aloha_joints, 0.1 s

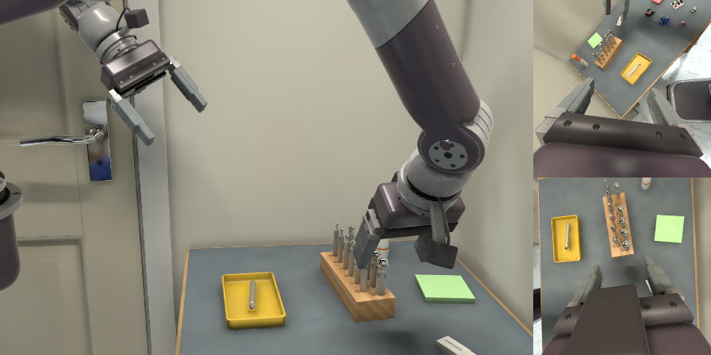R joints 30 57 8 81 -126 -42 54, 546 -331 927, 34 42 -84, 79 -61 1, 78. L joints -3 32 4 112 73 42 14, 484 22 1071, 20 -65 -73, -91 16 -39, 94. Torso joints 778. Camera -69 -622 1233, 74 61 -29, 64 -77 0
[-0.053, 0.554, 0.065, 1.955, 1.273, 0.735, 0.248, 1.00, 0.524, 0.998, 0.146, 1.408, -2.203, -0.732, 0.940, 0.83, 0.778]

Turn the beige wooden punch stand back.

[-0.054, 0.555, 0.064, 1.954, 1.273, 0.734, 0.249, 1.00, 0.529, 0.995, 0.141, 1.407, -2.218, -0.742, 0.952, 0.83, 0.778]
